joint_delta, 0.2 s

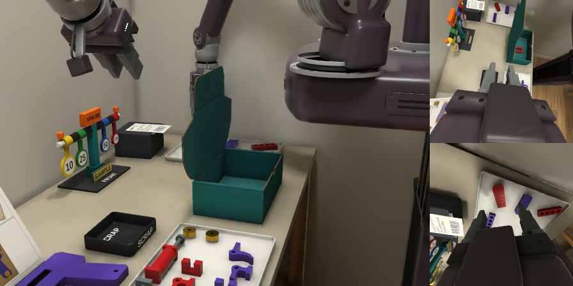R joints 30 62 11 78 0 29 30, 465 -426 926, 1 0 -100, -87 -49 0, 70. L joints 23 31 5 113 -132 -64 31, 403 172 1154, -1 -73 -68, -100 0 0, 27. Torso joints 856. Base. Camera 25 865 1276, 29 -90 -31, -95 -31 0

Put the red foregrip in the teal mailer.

R499536503474504483494482 L499500500499500500501500 B500500500
